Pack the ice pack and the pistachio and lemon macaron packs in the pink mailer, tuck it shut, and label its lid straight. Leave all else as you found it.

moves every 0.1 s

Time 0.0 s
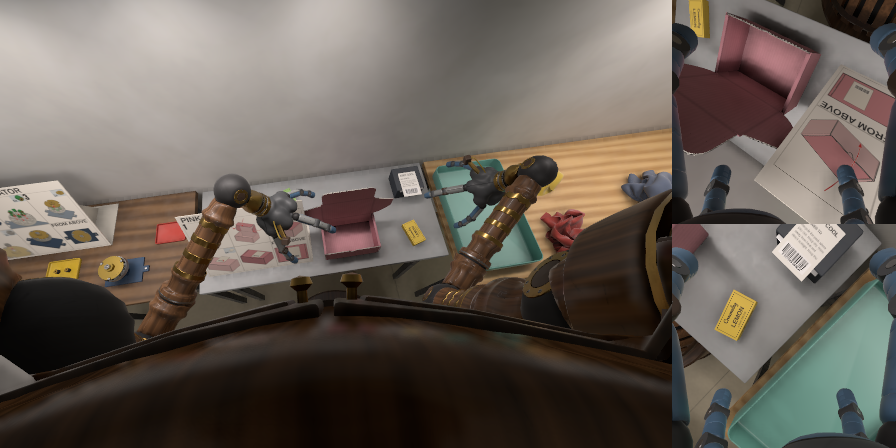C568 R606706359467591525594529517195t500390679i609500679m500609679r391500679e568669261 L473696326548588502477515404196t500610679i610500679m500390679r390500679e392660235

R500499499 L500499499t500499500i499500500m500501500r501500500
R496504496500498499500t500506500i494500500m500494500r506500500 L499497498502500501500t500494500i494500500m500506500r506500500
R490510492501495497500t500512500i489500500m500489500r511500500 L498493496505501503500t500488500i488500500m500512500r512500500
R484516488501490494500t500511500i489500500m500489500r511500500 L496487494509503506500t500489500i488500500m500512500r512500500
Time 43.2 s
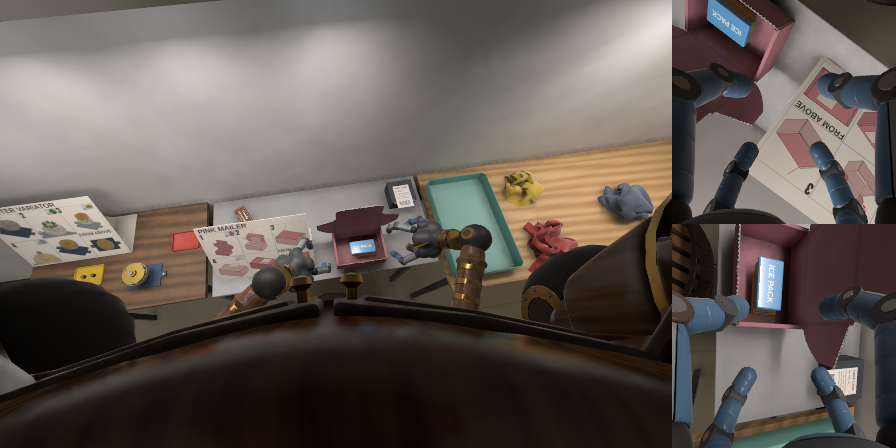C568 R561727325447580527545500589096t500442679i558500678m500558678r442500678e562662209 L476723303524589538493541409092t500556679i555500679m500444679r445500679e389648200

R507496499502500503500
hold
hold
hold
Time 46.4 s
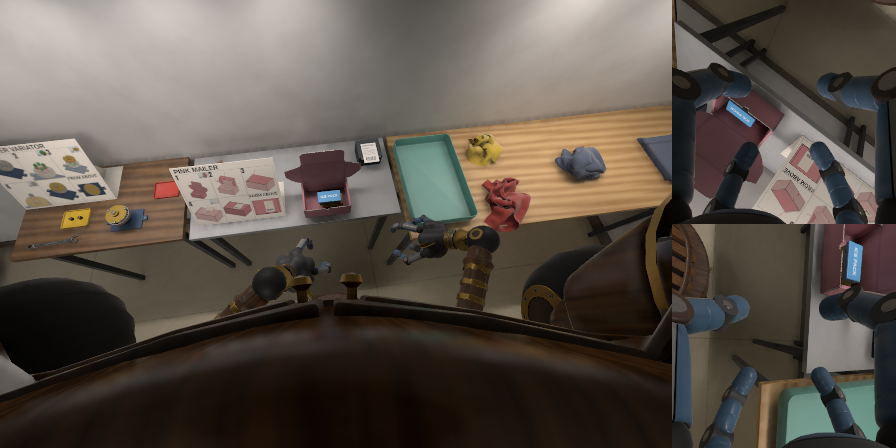C568 R563726325445579528545500589096t500442679i558500678m500558678r442500678e562662209 L477724302524589538493541409092t500556679i555500679m500444679r445500679e390648199

hold
hold
hold
hold
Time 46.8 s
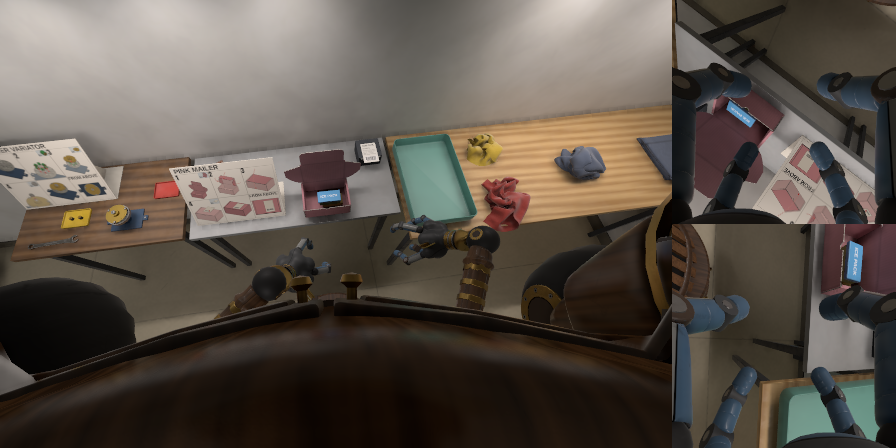C568 R562726325445579528545500589096t500442679i558500678m500558678r442500678e561662210 L476723303524589539493541409092t500556679i555500679m500444679r445500679e389649200

hold
L500501500
R500504500e500505500 L500504500e500505500
R500511499e500511500 L500510499e500511500
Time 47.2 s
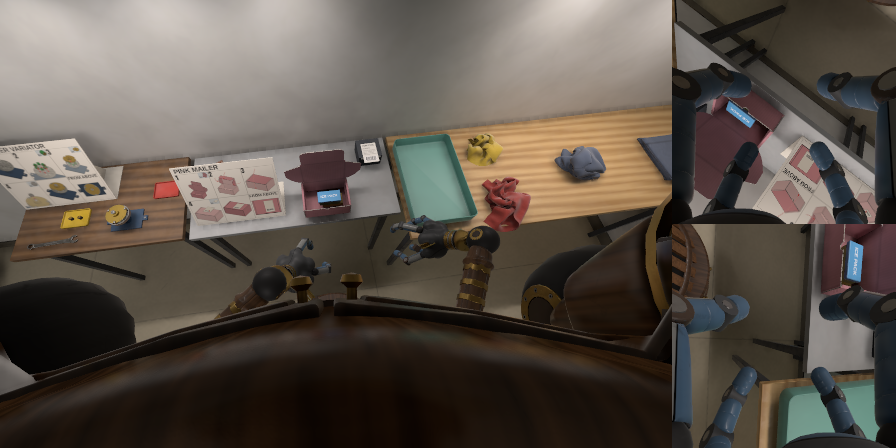C568 R563726325445579528545500589096t500442679i558500678m500558678r442500678e562662210 L477724303524589538493541409092t500556679i555500679m500444679r445500679e390649200

R500517499e500517500 L500517499e500517500
R500522499e500520500 L500522499e500520500
R500525500e500521501 L500525500e501521500
R500522500e500520500 L500522500e501520500
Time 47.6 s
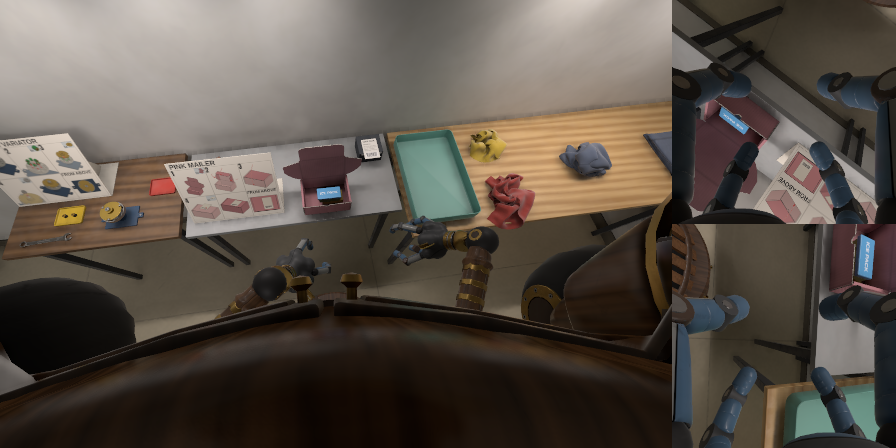C568 R562728325445579528545500589096t500442679i558500678m500558678r442500678e562663210 L477725303524589538493541409092t500556679i555500679m500444679r445500679e390649200

R500519500e500520500 L500519500e500520500
R501521500e500520500 L500521499e500520500
R501521500e500520500 L500521499e500520500
R500519499e500520500 L500519500e500520500
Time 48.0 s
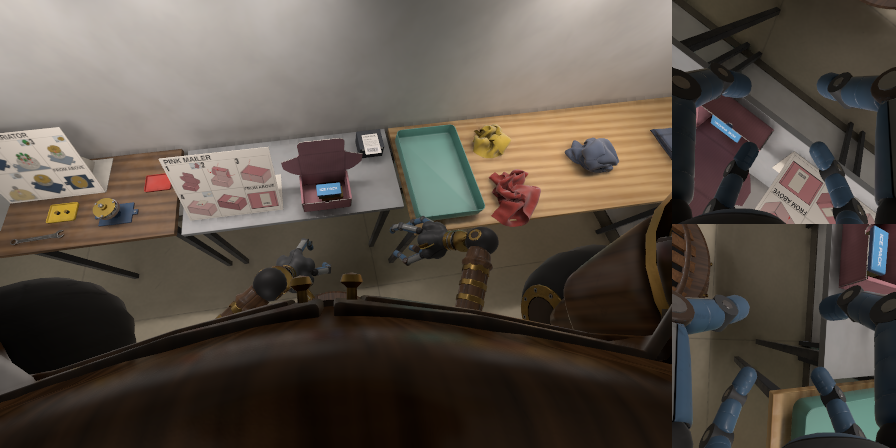C568 R563728325445579528545500589096t500442679i558500678m500558678r442500678e562663210 L477725303524589538493541409092t500556679i555500679m500444679r445500679e390649200

R500518499e500520499 L500518500e500520500
R500519500e500520500 L500519499e500520500
R500520500e500520500 L500520499e500520500
R500519499e500520500 L500519500e500520500
